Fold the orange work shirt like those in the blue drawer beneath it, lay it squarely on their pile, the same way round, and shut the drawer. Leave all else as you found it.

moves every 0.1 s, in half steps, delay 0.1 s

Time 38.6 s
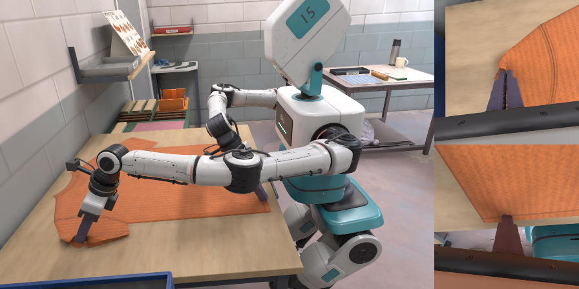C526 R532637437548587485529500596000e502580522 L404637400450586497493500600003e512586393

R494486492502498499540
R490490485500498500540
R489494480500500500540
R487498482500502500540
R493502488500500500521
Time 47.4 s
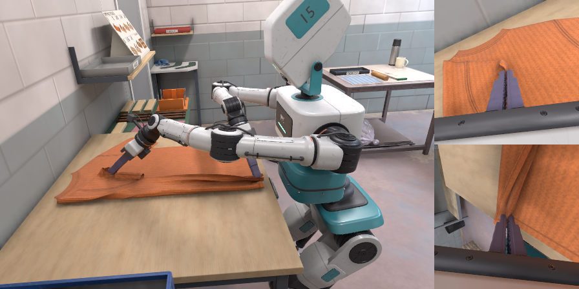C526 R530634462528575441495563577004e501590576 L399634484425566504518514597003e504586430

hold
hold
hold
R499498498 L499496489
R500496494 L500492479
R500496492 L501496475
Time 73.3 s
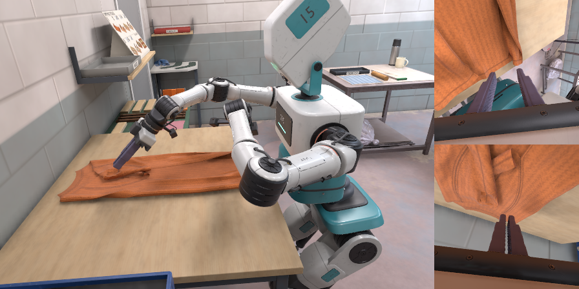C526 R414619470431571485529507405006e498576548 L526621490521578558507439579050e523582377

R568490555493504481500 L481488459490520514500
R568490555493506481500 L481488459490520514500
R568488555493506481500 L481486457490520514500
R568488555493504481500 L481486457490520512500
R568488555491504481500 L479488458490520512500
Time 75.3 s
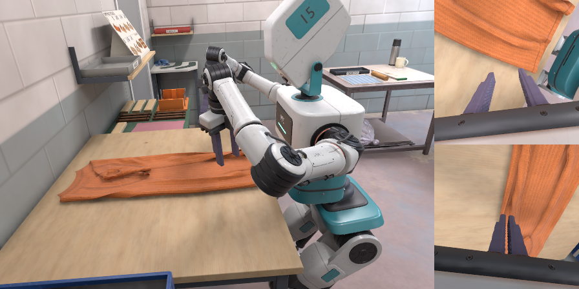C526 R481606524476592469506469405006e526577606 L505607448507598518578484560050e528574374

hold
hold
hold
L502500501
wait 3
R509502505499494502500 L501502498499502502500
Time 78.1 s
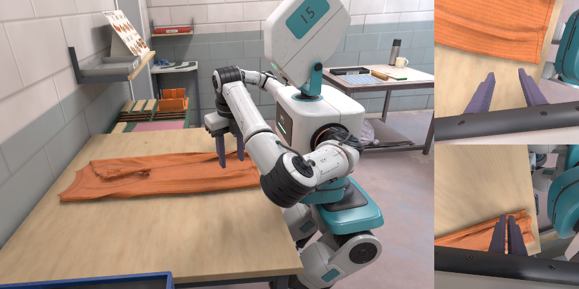C526 R517626528504582443589471464006e559593624 L508608444501598521590490542050e533577369

R512518466 L506502500501506502500
R506508464 L504502499501508502500
R504504466e467494491 L505502497501508502500
R502500465 L505502497501506502500
R502498465 L506502500501506502500
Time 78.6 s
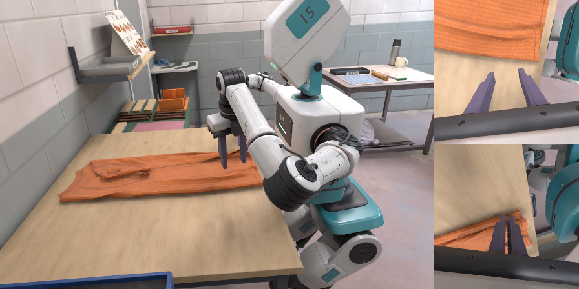C526 R521631519504582443589471464006e553593622 L509609443500598522593492536050e534578367

R502500465 L506502500501508502500
R502500463499500502500 L506502500501508502500
R502500463501498504500 L506502500501506502500
R502502465503492505500 L506502500501506502500
R501502467504484509500e449490473 L506504502501506502500
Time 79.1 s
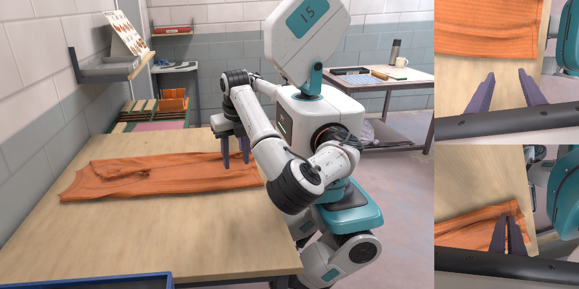C526 R522631508503583444590473466006e537591616 L511609443499597523595494529050e536579366

R501502467504478514500e450486471 L506504502501508502500
R501504467506476516500 L508502502501508504500
R501504467506476516500 L510504503501506502500
R501502467504478516500 L509506507499506502500
R502502465503482511500 L510508509499508502500
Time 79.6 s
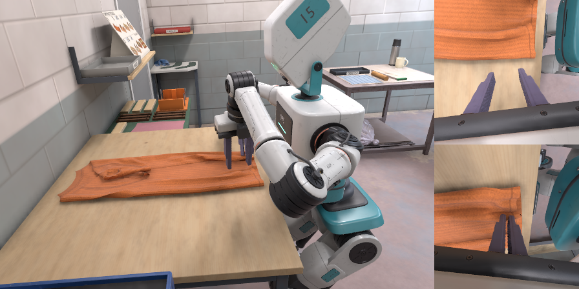C526 R522632499504586448597485483006e525588608 L513610444498597524597496523050e537580365

R503500461502490507500 L509508511499508502500
R501500459 L509508511499508502500
R503500461 L509508511501508502500
R503498468 L509508511502508501500
R500486477 L509508511500506500500
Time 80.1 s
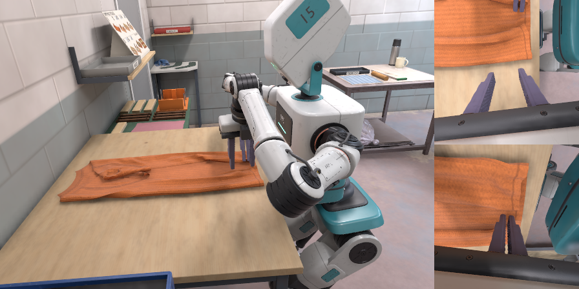C526 R523633489503587451599492491006e514586596 L516612447498597524599499516050e535581366

R496474486500500500540 L509508511499506502500
R493460496502498501540 L507506510499506502500
R491450504506496502540e499464487 L505506510
R489454524515492504539 L505506510500504500500
R487464546523486507500 L506506508
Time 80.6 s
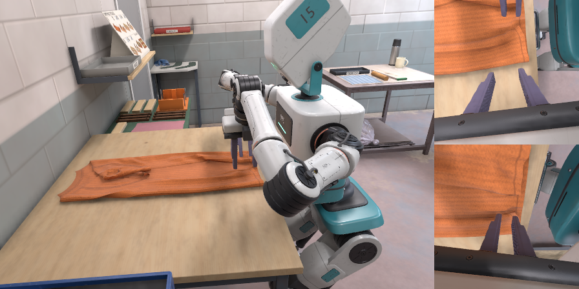C526 R521623487503589454599493493043e511578590 L518614450498597524599499510050e533581367

R484472570525484507500 L506506508501502502500
R483478587525486507500 L506504508501504502500
R486486579521488506500 L505504510500504500500
R487492561515492504500 L504506509
R493498533 L503504505500502500500
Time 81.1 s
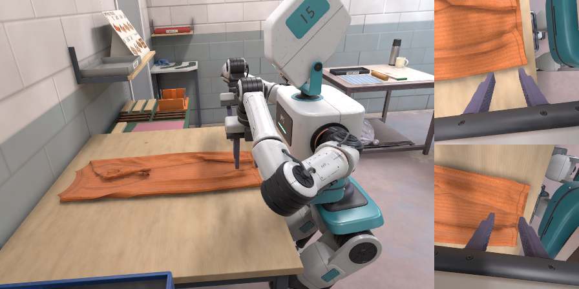C526 R517616504502596472600499504050e515575594 L520616452498597524600500507050e533581368

R499500510
R500502500502500501500
hold
R500500500
R498500499 L498500499 B499500500
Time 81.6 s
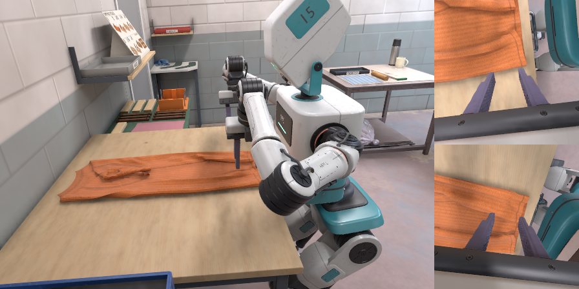C526 R516616508501597476600500506050e516575596 L520616453498597524600501506050e532581368

R496500499 L496500499 B498500500
R496500501 L494500498 B497500500
R494500500 L494500500 B497500500
R492500500 L492500500 B496500500
R490500499 L490500499 B495500500
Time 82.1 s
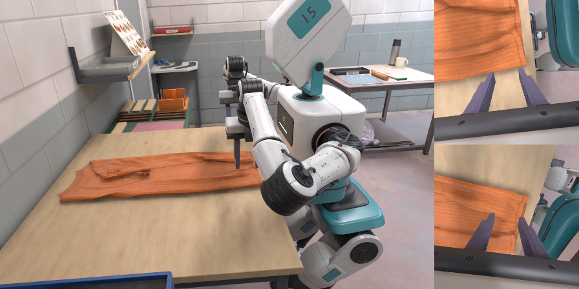C526 R517616509501597476600500506050e517575596 L520616453498597524600500506050e533581368

R488500499 L488500499 B494500500
R486500498 L485500500e499496502 B493500500
R485500500 L485500500 B492500500
R484500499 L484500499 B492500500
R482500499 L482500499 B491500500
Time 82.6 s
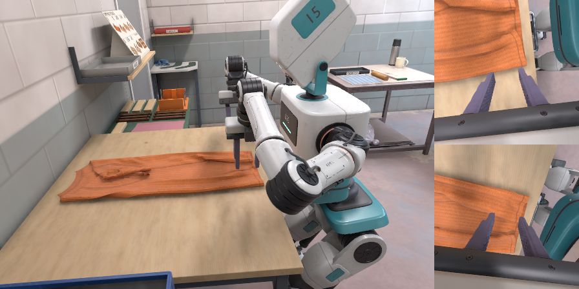C526 R517616509502597476600500506050e521576595 L520616453498597524600500506050e537581369

R480500498 L480500498 B490500500
R478500498 L480500498 B489500500
R478500498e499496498 L476500497 B488500500
R476500497 L475500499 B488500500
R475498499 L475500499 B487500500
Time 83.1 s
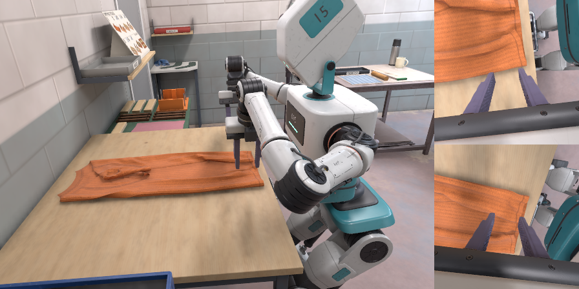C526 R516616508502597476600500506050e526576595 L520616453498597524600500506050e541582371

R471500498 L471500498 B487500500
R471500498 L471500498 B486500500
R471500498 L471500498 B486500500
R471500498 L471500498 B485500500
R470500497 L470500497 B484500500
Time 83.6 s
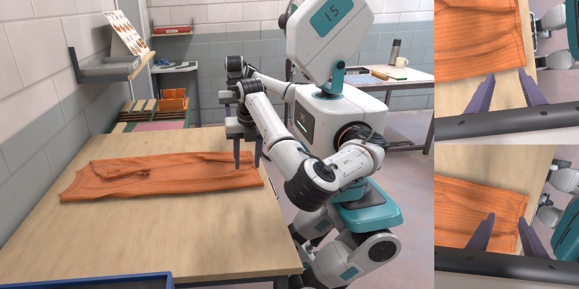C526 R516616508502597476600500506050e531577593 L520616453498597524600500506050e546583373

R469500499 L470500497 B484500500
R469500499 L468500497 B484500500
R468500497 L467500499 B484500500
R468500497 L467500499 B484500500
R467500499 L467500499 B484500500
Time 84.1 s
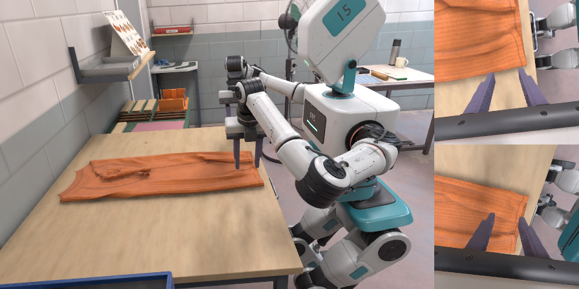C526 R516616508502597476600500506050e539577591 L520616453498597524600500506050e553583377

R465500498 L467500499 B483500499
R466500496 L468500497 B483500499
R468500497 L466500496 B483500500
R468500497 L465500498 B483500500
R467500499 L467500499 B483500500
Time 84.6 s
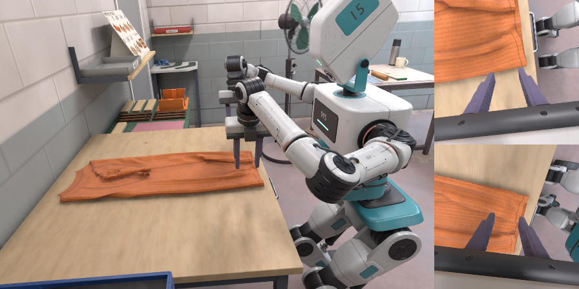C526 R516616509502597476600500506050e544578588 L520616453498597524600500506050e558583380

R467500499 L468500497 B484500500
R468500497 L468500497 B484500500
R468500497 L467500499 B484500500
R469500499 L469500499 B484500500
R469500499 L470500497 B484500500
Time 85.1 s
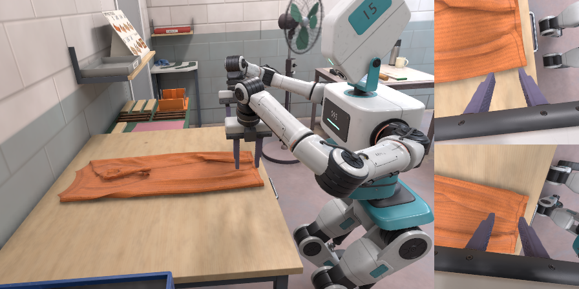C526 R517616509502597476600500506050e553578584 L520616453499597524600500506050e566583385

R470500497 L470500497 B485500500
R472500496 L471498498 B486500500
R471502498 L471500498 B486500500
R473500499 L473500499 B486500500
R475500499 L475500499 B487500500
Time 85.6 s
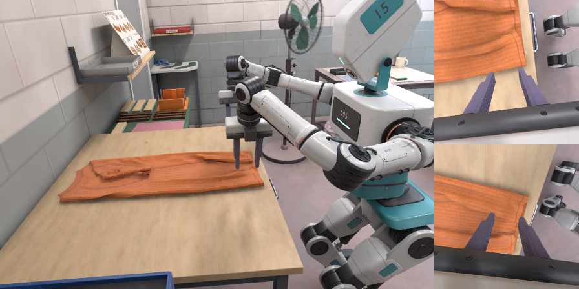C526 R516616509502597476600500506050e558578581 L520616453498597524600500506050e570582389

R475500499 L475500499 B488500500
R476500497 L475500499 B489500500
R478500498 L478500498 B489500500
R480500498 L480500498 B490500500
R482500499 L482500499 B491500500
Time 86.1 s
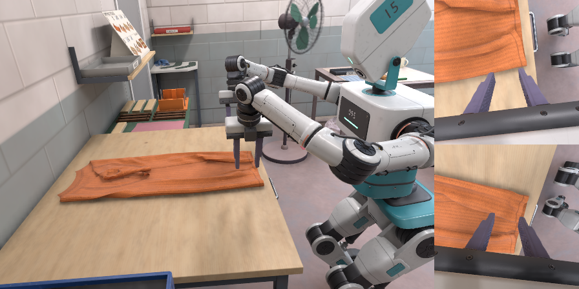C526 R517616509502597476600500506050e564577576 L520616453498597524600500506050e575581394

R483500501 L482500499 B491500500
R485500500 L484500499 B492500500
R488500499 L488500499 B493500500
R486500498 L488502499 B494500500
R488500499 L490502499 B495500500
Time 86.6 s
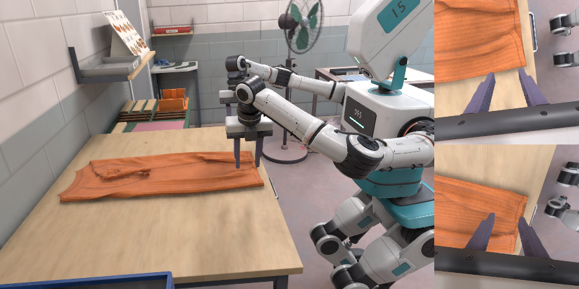C526 R517616509501597476600500506050e567577573 L520616453498597524600500506050e578581398

R492500500 L492500500 B496500500
R494500500 L494500500 B497500500
L496500501 B497500500
R498500499 L496500499
R498500499
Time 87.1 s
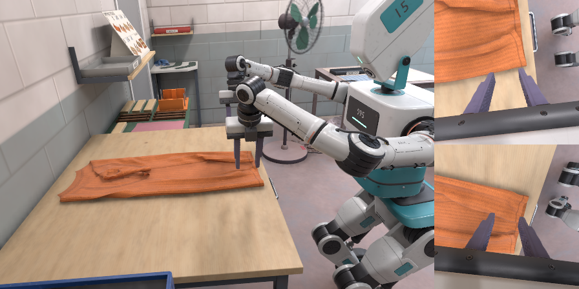C526 R517616509501597476600500506050e568577572 L520616453498597524600500506050e579581399

hold
hold
hold
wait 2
R500502500e499496502 L500502500e501496498
Re498494506 Le501494496
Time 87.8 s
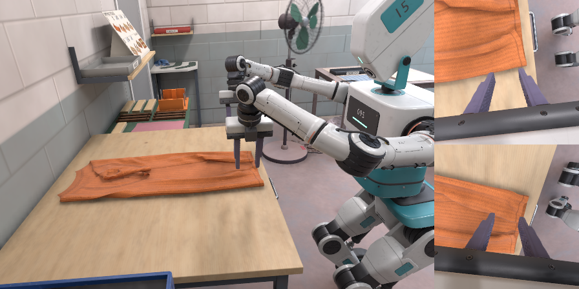C526 R517616509501597476600500506050e568577572 L520616453498597524600500506050e579581399

Re498490508 Le500492494
Re500488508 Le500490492
Re500486508 Le502486492
Re500486508 Le502484492
Re500484508 Le502484492
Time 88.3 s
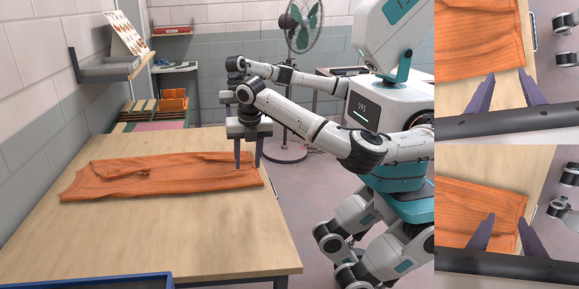C526 R517616509501597476600500506050e568574574 L520616453498597524600500506050e580578397

Re500484508 Le502486492
Re500484508 Le502486492
Re500482508 Le502484492
Re500480508 Le502480492
Re500478506 Le502478492
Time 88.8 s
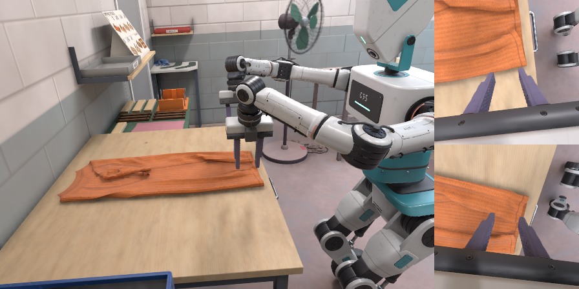C526 R517616509501597476600500506050e568569576 L520616453498597524600500506050e580573395

Re500480506 Le502482494
Re500482506 Le502480494
Re500478506 Le504476495
R500500500e501480504 Le504482495
L500500500
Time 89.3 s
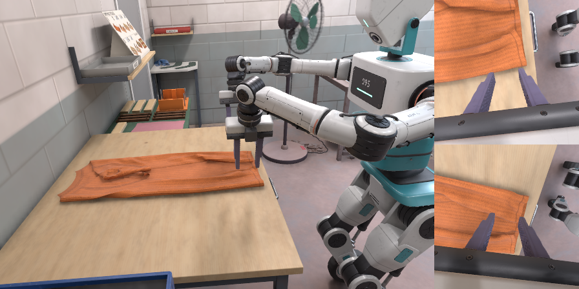C526 R517616509501597476600500506050e568562578 L520616453498597524600500506050e581566393

Re499490502 Le501490498
R500498500
R500496500
hold
hold
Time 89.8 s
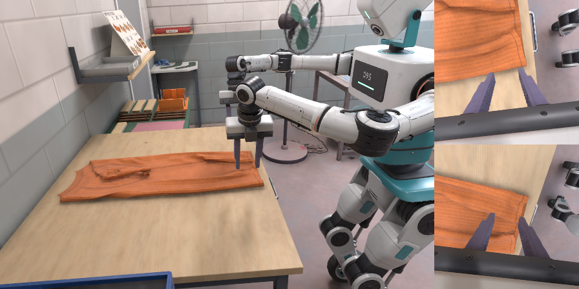C526 R517616509501597476600500506050e568561578 L520617453498597524600500506050e581565393

hold
hold
hold
R504514501502500501500 L503512511498500499500
R507530504 L508528523496500499500
R510544507504500499500 L509542534494500498500
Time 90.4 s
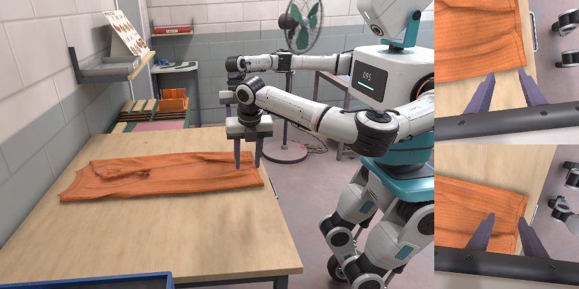C526 R517618509501597477600500506050e568562579 L521618454498597523600500506050e580566394

R510550507506500500500 L510548536494500500500
R509546507506500500500 L510548530494500500500
R507540504506498500500 L507542519494500500500
R503536503 L504534509
R502532501502500501500 L501530502498500499500
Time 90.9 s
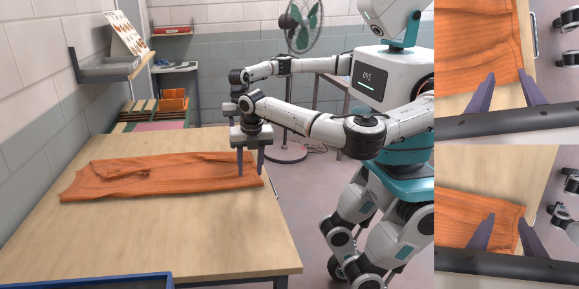C526 R519631510501598482600500507050e568567579 L523631462499598518600500506050e579571399

R500526500 L500526500
R500522500 L500522500
R500516500 L498516499
R500508500 L498508499
L500502500
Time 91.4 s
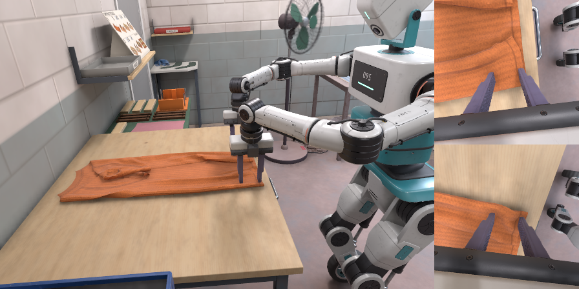C526 R520637510501599483600500506050e568569578 L523636462499599517600500506050e579573399

R500502500
hold
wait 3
L498500499
hold
hold
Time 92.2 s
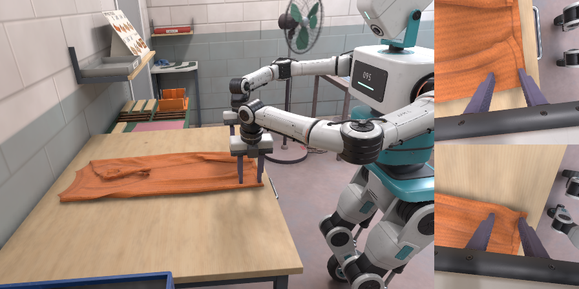C526 R519637510501598483600500506050e568569578 L523637462499599517600500506050e579573399

hold
L500502500
R500504500 L500504500
R500506500 L500506500
R500506500
R500506500 L500504500
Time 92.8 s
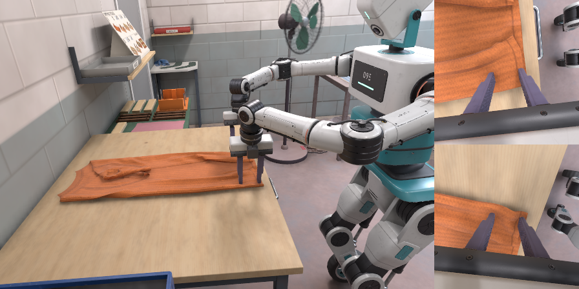C526 R519637510501598483600500506050e568569578 L523637462499599517600500506050e579573399

R500508500 L500506500
hold
R500508500 L500506500
L498508499
hold
R500510500
L501508498
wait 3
L500510500
R498508499500500500494 L498510499500500500493
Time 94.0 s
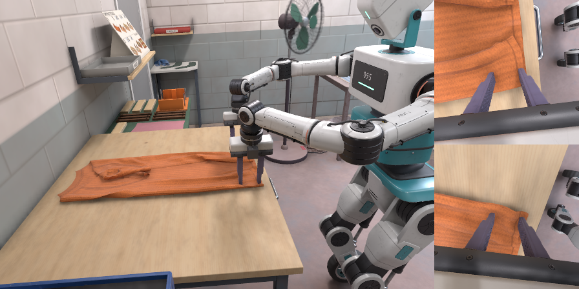C526 R519638510501598483600500506050e568570578 L523638462499598517600500506050e579574399

R496508499 L496510499
R494510500500500500490 L494510498500500500490
R494510500 L492508498
R494508500500500500493 L492508500500500500492
R492508500 L492508500
R492510500500500500495 L494508498500500500496
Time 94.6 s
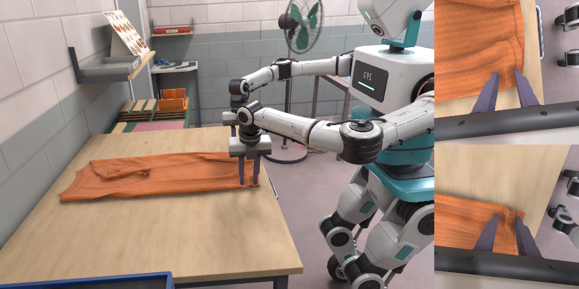C526 R518638510501598482600500506034e568570578 L522638462499598517600500506033e578574400

R492510500 L492508498
R494510500500500500495 L492510500500500500494
R492510500 L492510500
R492510500500500500494 L492510498500500500495
R492510500 L492510498
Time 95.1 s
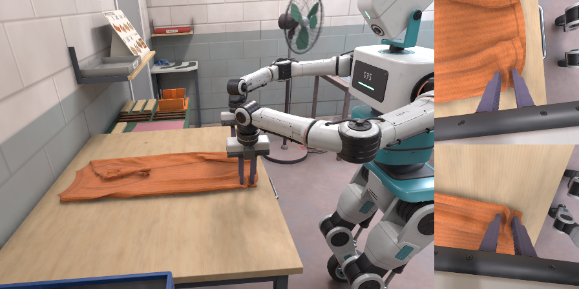C526 R517638510501598482600500506024e568570576 L520638462499598518600500506024e578573401

R494510500500500500495 L492510498498500499494
R491512502 L490510499
R489512501502500501492 L490510499500500500493
R487512501502500501493 L488510499500500500493
L490510497
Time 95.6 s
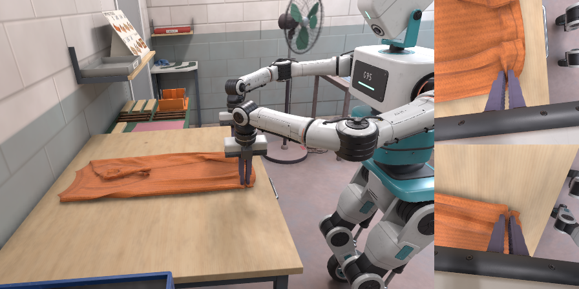C526 R515638510501598482600500506008e567570575 L518638462499598517600500506007e577573403

R493512502 L494510498
hold
hold
R498512501
hold
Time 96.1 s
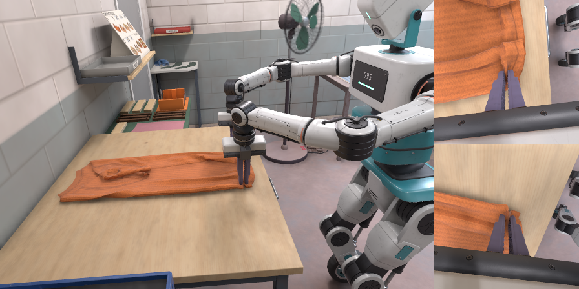C526 R514638510501598483600500506009e567570574 L518638462499598517600499506006e577573404

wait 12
R498510501 L498508499
R505502504501500498500 L504500499499500502500
R513490504 L513490498
R526478503500500500500 L523478498499500502495
R534468504 L531468501
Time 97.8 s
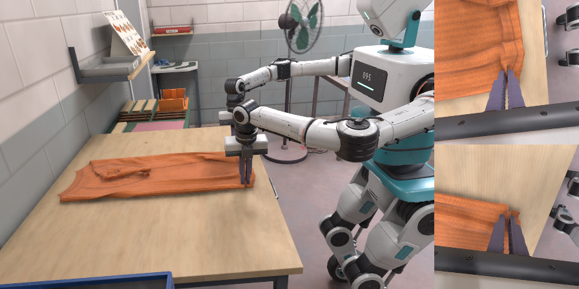C526 R517635510501599483600500506009e568568577 L520635461498599517600501506006e578572400

R534466506499500504500 L534466499501498504500
R534466506499500504500 L534468499501498504500
R534468504499500504500 L535468500501500504500
R534468504501502504500 L537468500499500504500
R536468504500502506500 L536470498498500506500
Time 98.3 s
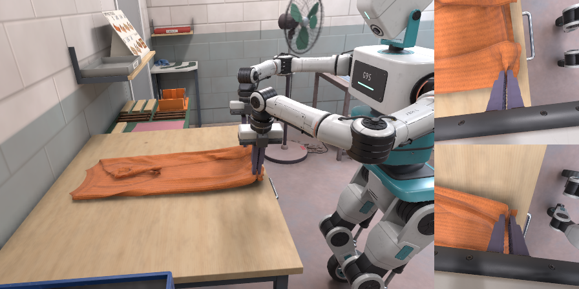C526 R526627512497598482600504506009e571565584 L529627461494598517600505507004e581570393

R536468504 L535470500500500506500
R534468504499500504500 L535468500501498504500
R532468503501500504500 L534468499499498502500
R532468503501500504500 L534466499499500502500
R533466501 L533466501499500504500
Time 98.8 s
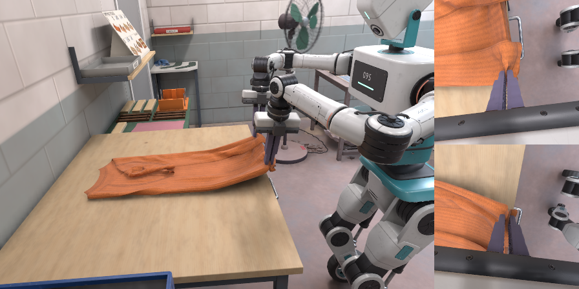C526 R536617513491598482599510505009e575560592 L540617461488598517599511508004e585565386

R533464501499502502500 L533466501499500504500
R532466503499502504500 L533466501499500502500
R532466503499500504500 L532466503499500502500
R532464503501500502500e508474509 L532466503499498504500
R531464501501500502500 L533464501
